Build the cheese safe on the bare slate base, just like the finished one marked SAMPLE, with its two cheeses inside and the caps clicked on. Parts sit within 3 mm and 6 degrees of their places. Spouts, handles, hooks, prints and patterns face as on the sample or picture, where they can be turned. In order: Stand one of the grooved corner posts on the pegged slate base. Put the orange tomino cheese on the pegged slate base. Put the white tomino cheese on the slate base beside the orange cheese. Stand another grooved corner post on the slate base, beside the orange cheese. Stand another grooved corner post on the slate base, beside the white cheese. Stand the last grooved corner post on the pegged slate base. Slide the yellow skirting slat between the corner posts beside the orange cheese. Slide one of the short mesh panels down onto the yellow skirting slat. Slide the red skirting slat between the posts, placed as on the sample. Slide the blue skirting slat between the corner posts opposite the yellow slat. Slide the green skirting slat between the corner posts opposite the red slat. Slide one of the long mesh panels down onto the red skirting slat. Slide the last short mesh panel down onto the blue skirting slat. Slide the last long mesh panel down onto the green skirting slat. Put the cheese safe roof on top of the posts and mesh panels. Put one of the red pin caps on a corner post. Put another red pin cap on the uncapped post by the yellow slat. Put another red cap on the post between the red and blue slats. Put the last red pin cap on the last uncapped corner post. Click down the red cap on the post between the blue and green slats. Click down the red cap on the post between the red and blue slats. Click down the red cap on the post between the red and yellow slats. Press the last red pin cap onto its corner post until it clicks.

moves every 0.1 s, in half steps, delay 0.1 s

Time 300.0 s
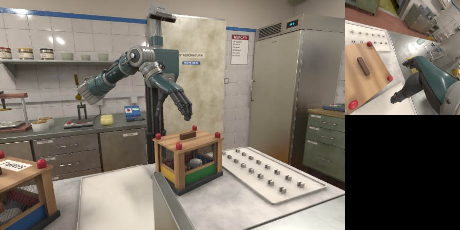C511 R496525401501600500590500456096t515488623i521603625m504606626r488607621l472604602e408506450

hold
hold
hold
hold
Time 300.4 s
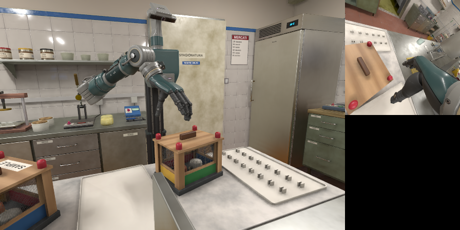C511 R496525401500600500590500456096t515488623i521603625m504606626r488607621l472604602e408506450

done
